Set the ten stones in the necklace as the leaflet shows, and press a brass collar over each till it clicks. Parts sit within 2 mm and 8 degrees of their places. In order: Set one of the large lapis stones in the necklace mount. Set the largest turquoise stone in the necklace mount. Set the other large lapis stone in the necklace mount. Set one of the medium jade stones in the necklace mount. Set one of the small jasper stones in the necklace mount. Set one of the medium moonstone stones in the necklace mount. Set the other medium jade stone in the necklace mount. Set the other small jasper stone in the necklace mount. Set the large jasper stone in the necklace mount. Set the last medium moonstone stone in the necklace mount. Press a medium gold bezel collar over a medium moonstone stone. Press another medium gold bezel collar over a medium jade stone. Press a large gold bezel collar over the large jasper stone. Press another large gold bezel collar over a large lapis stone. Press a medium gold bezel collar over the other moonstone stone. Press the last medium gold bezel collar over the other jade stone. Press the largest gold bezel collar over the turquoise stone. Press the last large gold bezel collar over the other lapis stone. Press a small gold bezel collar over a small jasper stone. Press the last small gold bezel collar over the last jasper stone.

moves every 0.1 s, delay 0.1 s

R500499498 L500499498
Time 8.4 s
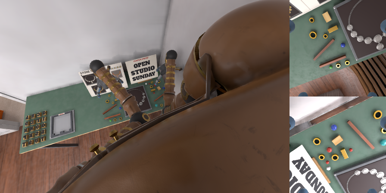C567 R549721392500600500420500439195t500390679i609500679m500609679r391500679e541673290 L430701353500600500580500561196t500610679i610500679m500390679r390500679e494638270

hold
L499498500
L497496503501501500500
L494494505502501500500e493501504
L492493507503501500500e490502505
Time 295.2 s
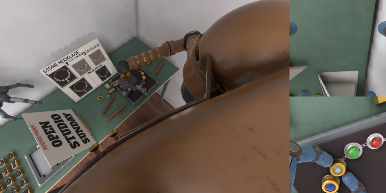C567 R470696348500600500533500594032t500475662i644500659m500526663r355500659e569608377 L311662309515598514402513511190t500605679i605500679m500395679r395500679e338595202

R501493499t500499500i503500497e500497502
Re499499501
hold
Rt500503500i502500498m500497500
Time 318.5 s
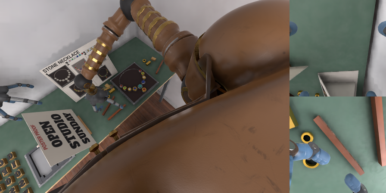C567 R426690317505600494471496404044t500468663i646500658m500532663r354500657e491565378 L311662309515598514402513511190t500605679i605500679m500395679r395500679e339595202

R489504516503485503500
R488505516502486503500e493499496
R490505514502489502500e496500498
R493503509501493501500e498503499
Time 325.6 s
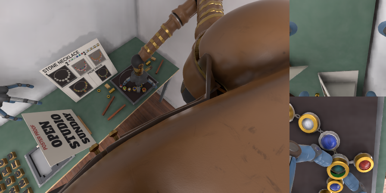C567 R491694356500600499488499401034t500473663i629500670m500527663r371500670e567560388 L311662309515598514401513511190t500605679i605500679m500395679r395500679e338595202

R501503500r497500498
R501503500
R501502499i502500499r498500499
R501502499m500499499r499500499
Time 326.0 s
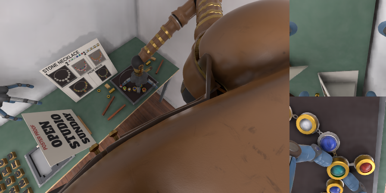C567 R491696356500600499488499401034t500473663i634500667m500527663r366500667e567561388 L311662309515598514401513511190t500605679i605500679m500395679r395500679e338595202

Rt500501500i499500500m500499500r501500500
Rt500499500i498500501m500501500r501500501
Rt500498500m500501500r502500501
Rt500497500m500502500
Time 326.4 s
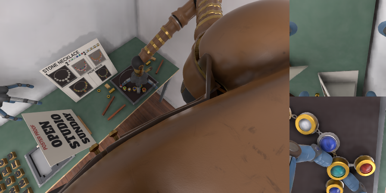C567 R491697356500600499488499401036t500473663i634500667m500528663r364500666e567562388 L311662309515598514401513511190t500605679i605500679m500395679r395500679e338595202

Rt500497500m500503500
Rm500502500
Rr502500502
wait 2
R501494500501500500500r503500502
R501489500r503500502
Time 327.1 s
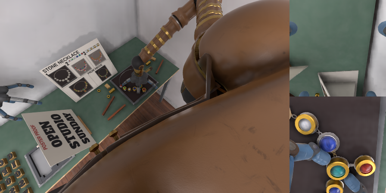C567 R491697356500600500488500401041t500469663i634500667m500531663r365500666e567562388 L311662309515598514401513511190t500605679i605500679m500395679r395500679e338595202

R501489499i503500498r498500498
R501493499i507500495r492500494
R501496499i509500493r490500492
Ri508500494r491500493
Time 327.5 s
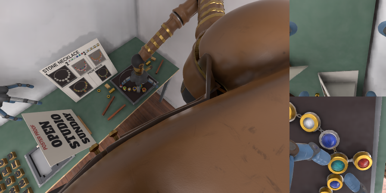C567 R491693356500600500488500401041t500469663i638500664m500531663r362500664e568559387 L311662309515598514401513511190t500605679i605500679m500395679r395500679e338595202

R501500500i505500496
Rt500503500i503500497m500497500r496500497
Rt500508500m500492500
Rt500512500m500488500
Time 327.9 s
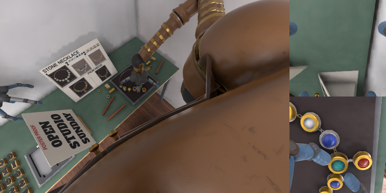C567 R491693356500600500488500401038t500471663i643500660m500529663r354500657e568558387 L311662309515598514401513511190t500605679i605500679m500395679r395500679e338595202

Rt500511500m500488500
Rt500504497i503500497m500493495r502500502
Rt500501500i505500495m500498500r501500500
Rt500503499i505500496m500496498r501500500
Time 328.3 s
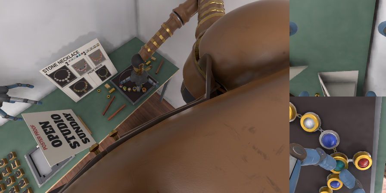C567 R491693356500600500488500401015t500482661i640500663m500517661r354500658e568558387 L311662309515598514401513511190t500605679i605500679m500395679r395500679e338595202

Rt500510495i502500498m500486492r503500502
Rt500499501i505500495m500500501r496500497
Rt500504498i502500498m500494497r496500497
Rt500496504i505500496m500507506
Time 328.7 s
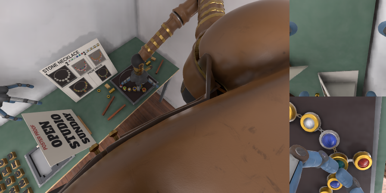C567 R491693356500600500488500401005t500486660i640500663m500511659r360500663e568558387 L311662309515598514401513511190t500605679i605500679m500395679r395500679e338595202

R501503499r496500496
R501507499r497500497
R501509500i504500496m500502501
R501512500m500502502
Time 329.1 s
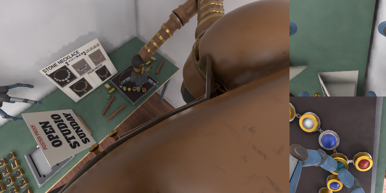C567 R491694356500600500488500401010t500485661i643500660m500514661r355500658e567559388 L310662309515598514401513511190t500605679i605500679m500395679r395500679e338595202

R501514500i503500497
R501515499t500500501i502500498m500500501r501500501
Rt500505498i500501500m500492496r506500505
Rt500507497i500501500m500488494r507500506
